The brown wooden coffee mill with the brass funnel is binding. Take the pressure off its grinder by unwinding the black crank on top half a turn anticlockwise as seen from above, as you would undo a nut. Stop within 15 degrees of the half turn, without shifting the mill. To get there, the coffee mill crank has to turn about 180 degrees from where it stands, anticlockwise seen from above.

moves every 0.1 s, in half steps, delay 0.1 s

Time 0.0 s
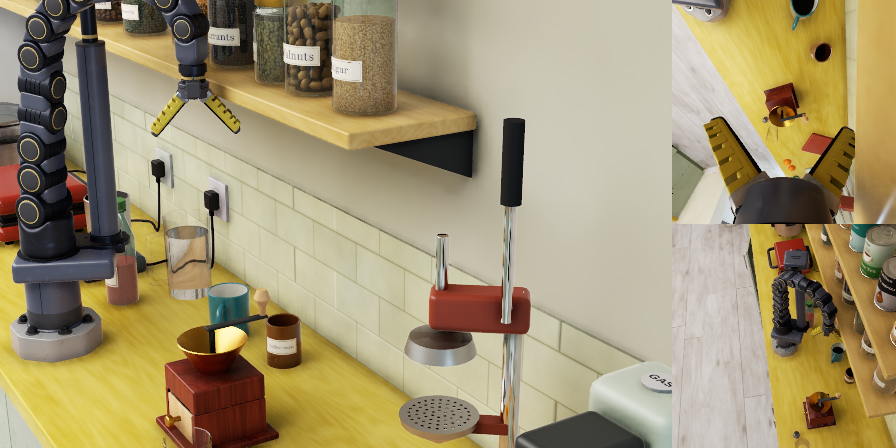C519 R442612699501600499599499511088e398556719

hold
R499504494502502500500
R496506486504508499500
R492514475508516501500
R491524459512524500500
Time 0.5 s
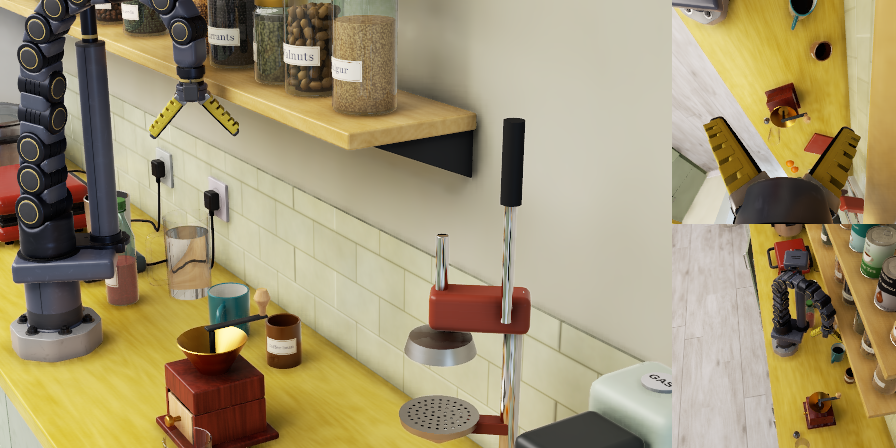C519 R442613697501600501600499506088e398556717

R494532448516530497500
R498536448516530497500
R502540449516530497500
R508544450515530495500
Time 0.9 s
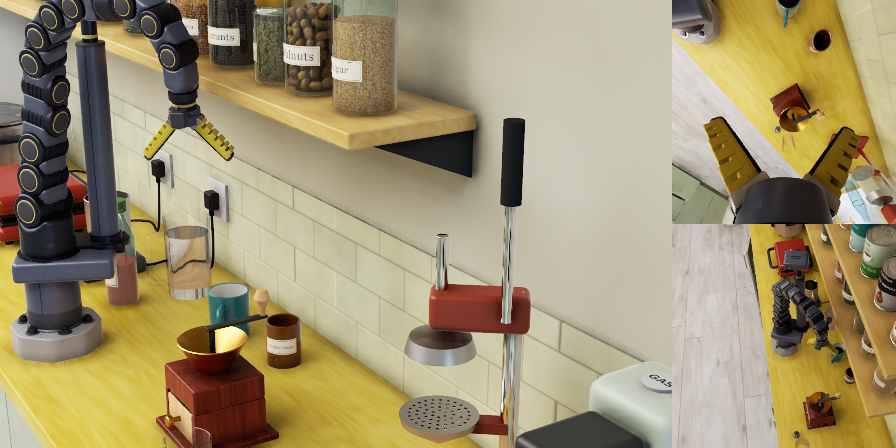C519 R441621686504599513599498484088e399560706

R514546451515530494500
R521548452515532494500
R523550456513532494500
R528552459513530492500
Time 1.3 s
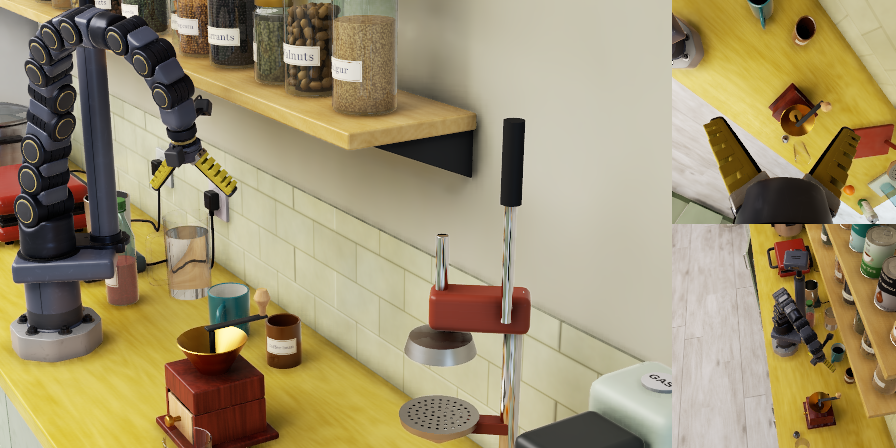C519 R445633674514596523591497458088e401570690

R532550460513530490500
R536552462513532490500
R539552465512532488500
R540552469512530488500
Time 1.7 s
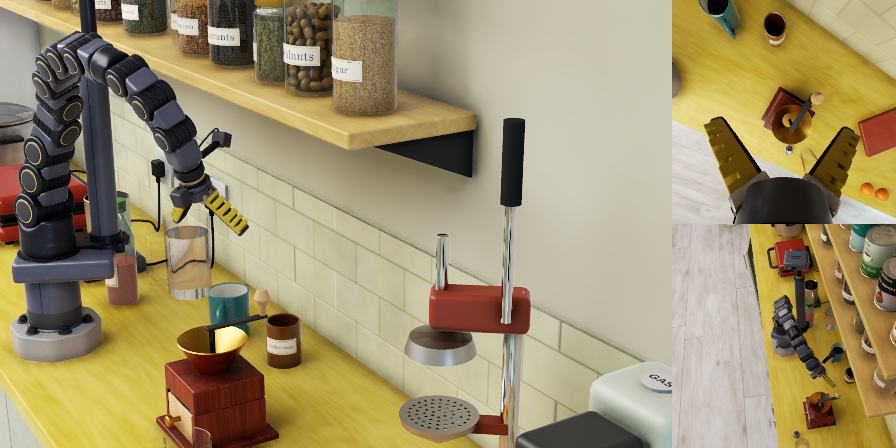C519 R451643666526593528580496440088e404577682

R539548476510530488500
R542544481508532487500
R539538488510530488500
R533528491508526489500
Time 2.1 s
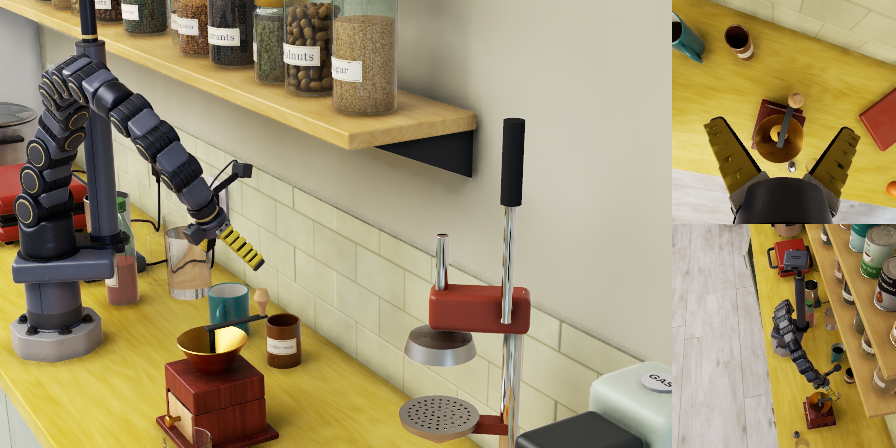C519 R460654661541587527563495422088e406587675

R524520496505520491500
R514512500503512493500
R506504501501506496500
hold
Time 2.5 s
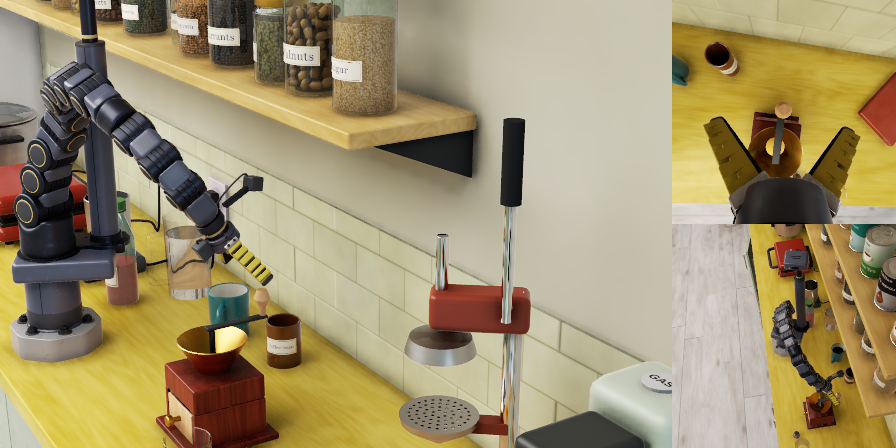C519 R465658660550583525552495415088e407591673

R500500500
hold
R500500502500500500490
R503506504
R505516505500498502480
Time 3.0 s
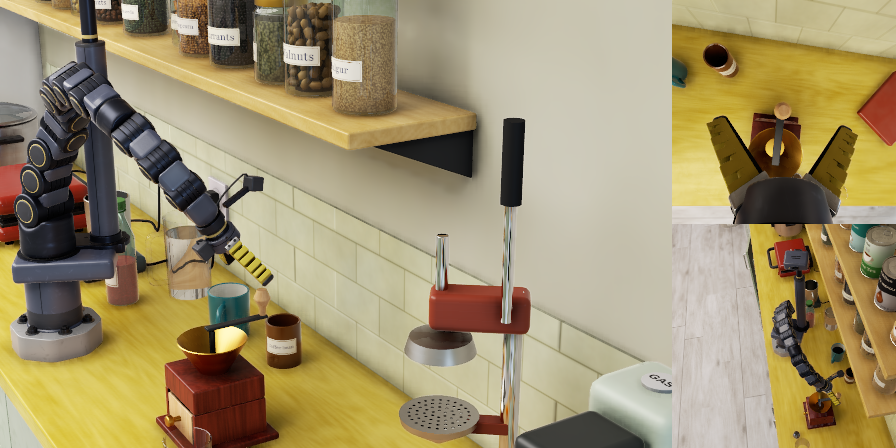C519 R465658660550583524551494414080e407591673

R508528509
R512536512500498500486
R514540512
R514538510500500500487
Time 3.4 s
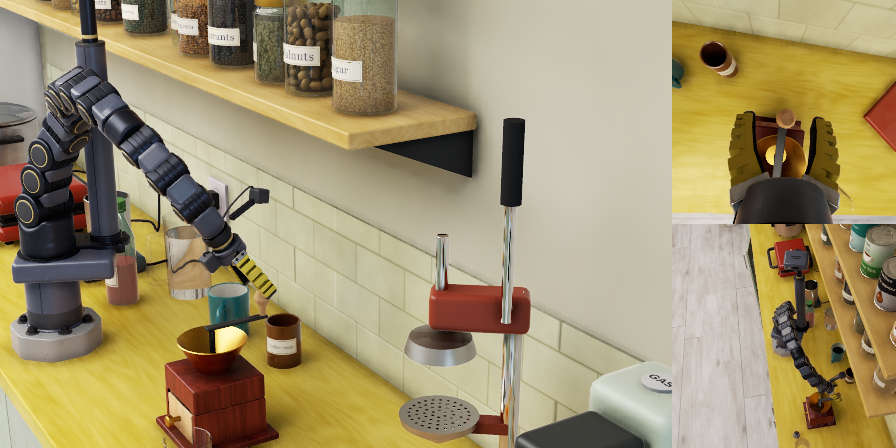C519 R467665662549583526553495415056e409594673

R511528508
R509518505
R507510503
hold
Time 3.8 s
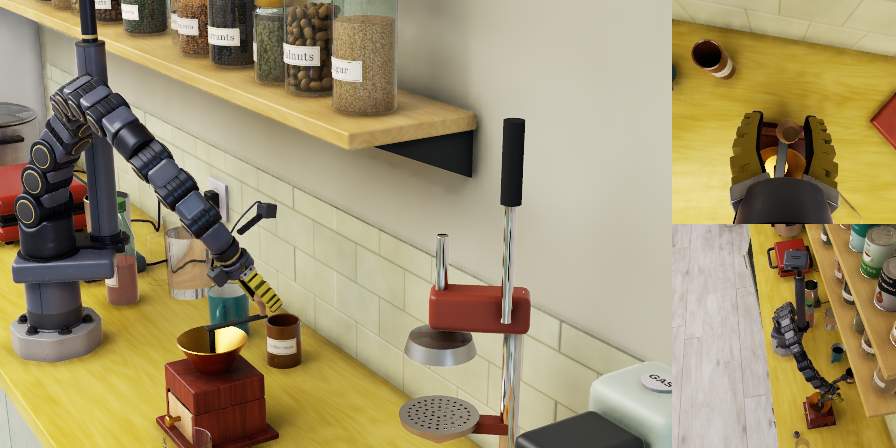C519 R469670664549584526553495415045e413599673

hold
R500500498500500500477
hold
hold
